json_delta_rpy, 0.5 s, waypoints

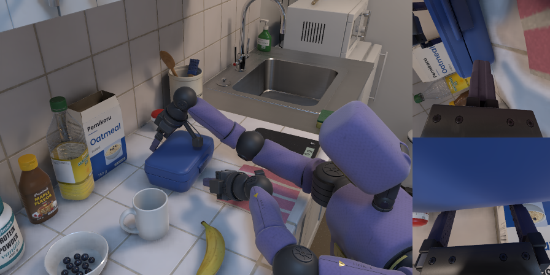R 430 -502 70, 37 -32 -87, 65 76 0, 68. L 339 -305 45, 43 -81 -41, 8 48 -87, 0. Camera 549 426 647, -23 -82 -52, -96 27 0

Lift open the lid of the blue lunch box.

{"right": {"position": {"x": -34.2, "y": 13.2, "z": -2.2}, "rotation": {"roll": 2.4, "pitch": 3.1, "yaw": -12.5}}, "left": {"position": {"x": 0.5, "y": 0.6, "z": 0.1}, "rotation": {"roll": 0.0, "pitch": 0.1, "yaw": 0.0}}}
